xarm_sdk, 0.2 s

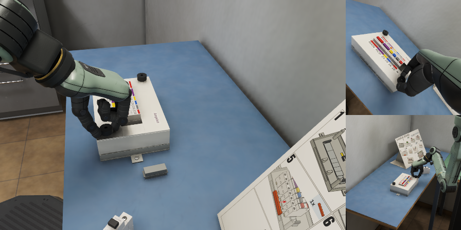R 134 -422 80, 0 0 -100, 86 -52 0, 9, tips 20 36 148, 21 75 150, 8 54 76, -13 52 67. Base. Camera -196 -732 451, 71 35 -61, 46 -89 3
arm.set_servo_cartesian([133.7, -421.6, 80.4, 180.0, 0.3, 59.0])
arm.set_gripper_position(68)
arm.move_thumb(20.0, 36.0, 148.4)
arm.move_index(21.4, 75.2, 149.8)
arm.move_middle(8.2, 53.5, 75.8)
arm.move_ring(-13.3, 52.2, 67.5)
base.move(0.0, 0.0, 0.0)

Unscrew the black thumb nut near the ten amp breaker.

arm.set_servo_cartesian([133.9, -421.6, 81.2, 180.0, 0.3, 66.4])
arm.set_gripper_position(0)
arm.move_thumb(20.4, 46.3, 145.8)
arm.move_index(22.8, 65.4, 147.0)
arm.move_middle(8.2, 53.5, 75.7)
arm.move_ring(-13.3, 51.4, 67.8)
